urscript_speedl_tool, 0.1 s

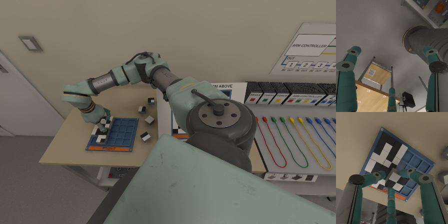R -322 575 403, 1 99 16, 100 -1 -3, 39, tips 0 -25 145, 26 13 146, -26 13 146. L -471 263 -257, 0 100 0, 48 0 88, 142, tips 0 82 147, 71 -41 147, -71 -41 147. Base. Head -62 50. Camera 671, 0 77 64, 100 0 0

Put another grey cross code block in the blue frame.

speedl(in_tool([-0.112, -0.119, -0.013, -0.02, 0.29, 0.04]), a=5) # right
rq_move(211) # right
set_thumb([0.000, 0.000, 0.000]) # right
set_index([0.000, 0.000, 0.000]) # right
set_middle([0.000, 0.000, 0.000]) # right
speedl(in_tool([0.000, -0.003, 0.001, 0.00, 0.00, 0.00]), a=5) # left
rq_move(0) # left
set_thumb([0.000, 0.000, 0.000]) # left
set_index([0.000, 0.000, 0.000]) # left
set_middle([0.000, 0.000, 0.000]) # left
set_base([0.000, 0.000, 0.00])
set_head([0.00, 0.00])
